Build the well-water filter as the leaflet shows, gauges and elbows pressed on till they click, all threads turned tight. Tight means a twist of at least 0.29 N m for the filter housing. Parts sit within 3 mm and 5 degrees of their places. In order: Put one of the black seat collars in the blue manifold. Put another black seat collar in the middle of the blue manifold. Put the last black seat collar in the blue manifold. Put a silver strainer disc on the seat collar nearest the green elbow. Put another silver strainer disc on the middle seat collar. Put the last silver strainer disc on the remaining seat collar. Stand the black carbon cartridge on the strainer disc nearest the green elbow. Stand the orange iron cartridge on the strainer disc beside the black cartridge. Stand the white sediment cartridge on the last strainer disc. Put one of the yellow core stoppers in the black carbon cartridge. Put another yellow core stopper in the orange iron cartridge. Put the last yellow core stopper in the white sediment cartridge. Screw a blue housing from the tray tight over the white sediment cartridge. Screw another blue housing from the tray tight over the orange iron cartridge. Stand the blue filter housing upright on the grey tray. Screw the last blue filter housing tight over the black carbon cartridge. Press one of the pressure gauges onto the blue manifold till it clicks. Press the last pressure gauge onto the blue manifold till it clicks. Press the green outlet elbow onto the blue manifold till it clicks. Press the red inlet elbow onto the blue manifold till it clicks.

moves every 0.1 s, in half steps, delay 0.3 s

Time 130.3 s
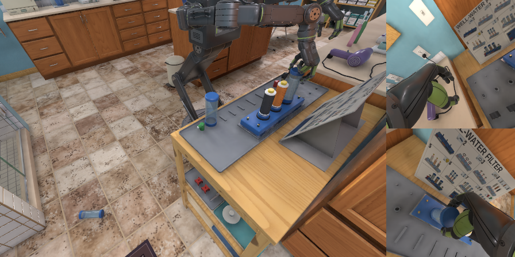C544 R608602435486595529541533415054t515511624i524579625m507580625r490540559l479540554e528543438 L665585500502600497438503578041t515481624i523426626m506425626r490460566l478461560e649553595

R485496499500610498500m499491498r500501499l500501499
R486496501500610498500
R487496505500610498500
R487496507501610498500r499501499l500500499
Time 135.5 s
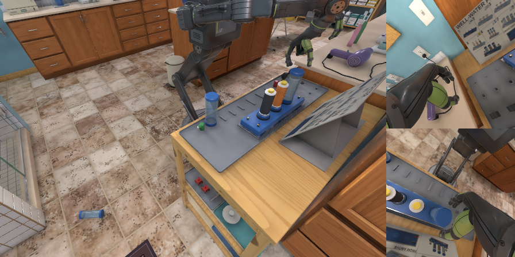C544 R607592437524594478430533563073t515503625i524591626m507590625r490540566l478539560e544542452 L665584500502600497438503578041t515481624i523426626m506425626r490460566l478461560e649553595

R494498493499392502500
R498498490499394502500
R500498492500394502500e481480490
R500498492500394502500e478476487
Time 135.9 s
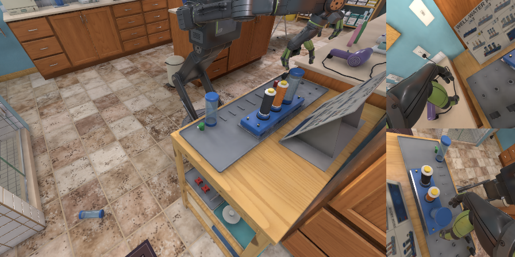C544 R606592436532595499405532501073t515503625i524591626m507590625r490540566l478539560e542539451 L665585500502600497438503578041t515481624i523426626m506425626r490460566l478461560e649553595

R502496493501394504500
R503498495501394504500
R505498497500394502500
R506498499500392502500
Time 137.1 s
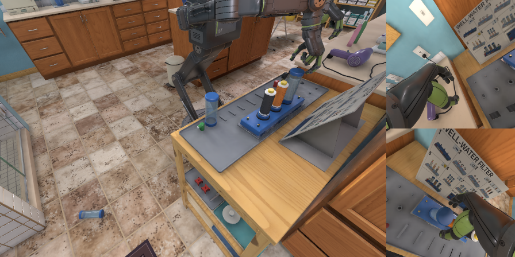C544 R608593436473594519576533444073t515503625i524591626m507590625r490540566l478539560e526540438 L665584500502600497438503578041t515481624i523426626m506425626r490460566l478461560e649553595

R497534503500476500500
R496520501500492500500
R496508501
R496502501
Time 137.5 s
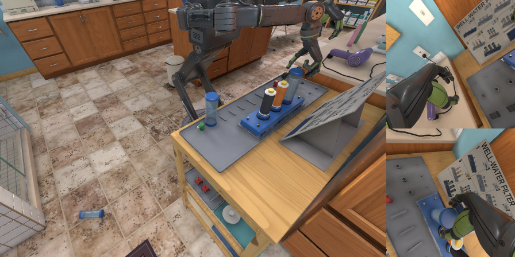C544 R609601436469594511589533469073t515503625i524591626m507590625r490540566l478539560e526546437 L665585500502600497438503578041t515481624i523426626m506425626r490460566l478461560e649553595

hold
hold
R498498500500502500500t500505500i500495500m499494500
Rt500511500i500489500m499488500
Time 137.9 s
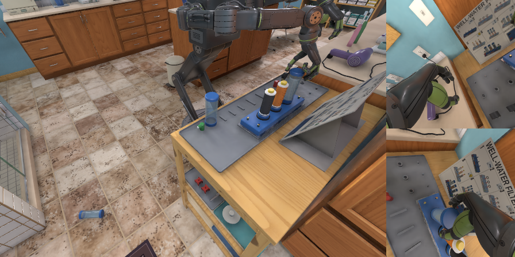C544 R609602436469594510589533469073t515503625i524591626m507590625r490540566l478539560e526547436 L665584500502600497438503578041t515481624i523426626m506425626r490460566l478461560e649553595

R496498501500502500500t500511500i500489500m500488500
Rt500499500i500489500m500494500
Rt500504500i500501500m500499500l500500499
R498498499500502500500t501514499i499499499m500495498r500500497l501500497
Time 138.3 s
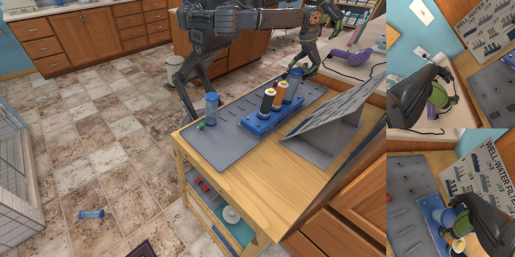C544 R609602436469594511589533468057t515509625i524581626m506581626r490540566l478539560e526547436 L665584500502600497438503578041t515481624i523426626m506425626r490460566l478461560e649553595

R496496499500512498500t501524497i499495499m500491497
R495496497500528498500i499493499r500500497l501501497
R497498495500546498500t501524496i499489499m499486497r500500497l501501497
R497498495500562500500
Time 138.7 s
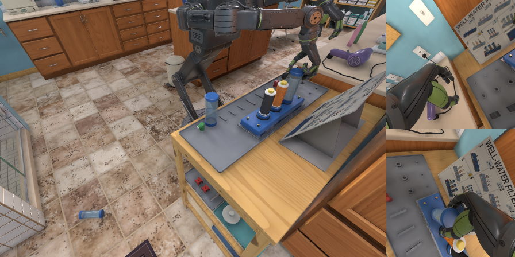C544 R608602436470595513587533462053t515512624i524580625m506581625r490540563l479539557e526547436 L664584500502600497438503578041t515481624i523426626m506425626r490460566l478461560e649553595

R494496493500578500500r500500497l500500498
R490496492500590498500l500500498
R488496495500594498500r500501497l500500498
R486496495500594500500
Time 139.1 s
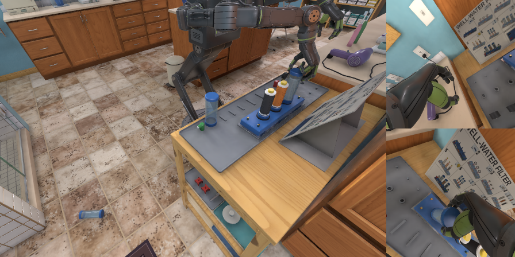C544 R608602436481595526557533424053t516512624i524579625m506581625r490540560l479540554e527544437 L665585500502600497438503578041t515481624i523426626m506425626r490460566l478461560e649553595

R487496497500588500500i499488498r500501498l500501498 L496496501500500500500
R487496499500580500500
R485496499500570500500
R486496501500558500500t498523496m500486497r500501499l500501500
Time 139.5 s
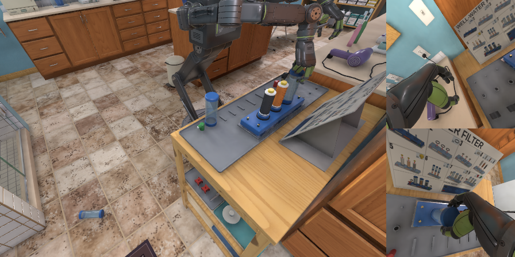C544 R608603435502595532496532405052t517512624i524579625m506581625r490541557l478541552e530542440 L665585500502600497438503578041t515481624i523426626m506425626r490460566l478461560e649553595

R488496503500550500500
R486496503502544500500
R486496503502536500500t505523497i498490499m498485497r500501499
R487496505502530501500
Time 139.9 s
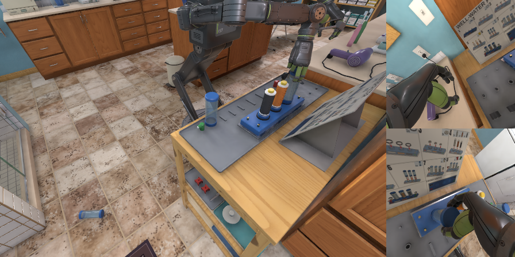C544 R608603435515595528458531415052t511512624i525578625m508581625r490542556l478542551e534542443 L665585500502600497438503578041t515481624i523426626m506425626r490460566l478461560e649553595

R487496505504524501500t509524497
R490498502504518499500t510525497
hold
R492496502504506501500t512525496i496490498
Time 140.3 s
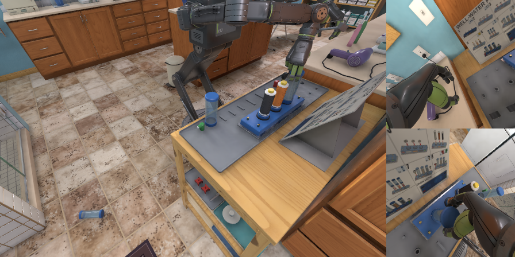C544 R607603435520595524443531424052t510512624i527578625m507580625r490543556l478542551e536542444 L665584500502600497438503578041t515481624i523426626m506425626r490460566l478461560e649553595

hold
R492498502t514525496i495490498
hold
R494498501504512499500
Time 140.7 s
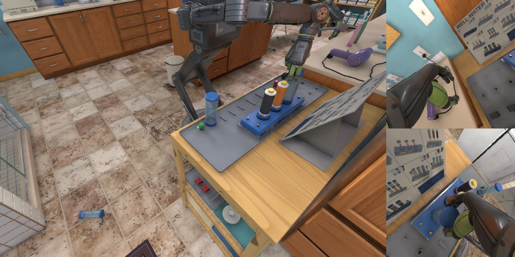C544 R607603435520595524440531426052t511511624i526578625m507579625r490543556l478542551e536542444 L665585500502600497438503578041t515481624i523426626m506425626r490460566l478461560e649553595

R494498501504520499500t513526496m499488497
R494498501504524499500
R494498501504524499500
Rt515526496
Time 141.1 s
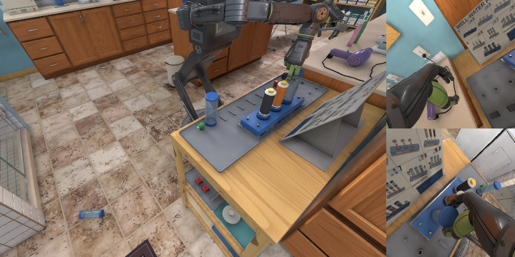C544 R607603436522595522436531430052t511511624i524578625m507579625r490543556l478542551e537542445 L665584500502600497438503578041t515481624i523426626m506425626r490460566l478461560e649553595

R498498499504508499500
Rt517526496i497488499
hold
Rt513520498i497491499m499492498
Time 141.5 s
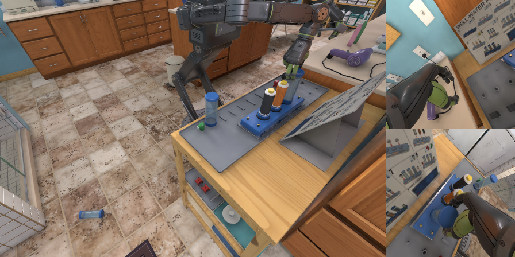C544 R606603436523595520430531436052t511512624i525579625m506578625r490543556l478542551e537543445 L665584500502600497438503578041t515481624i523426626m506425626r490460566l478461560e649553595

Rt504506500i499497500m500497500
R498498499504506499500t500499500i500501500m501501500
Rt501497500i500503500m501504500
R498496499t502495500i500505500m500506500
R498494500t505489500i499513500m500514500r500498504l501498502
R498488500t506490500i499510500m500511500r500499504l500499503
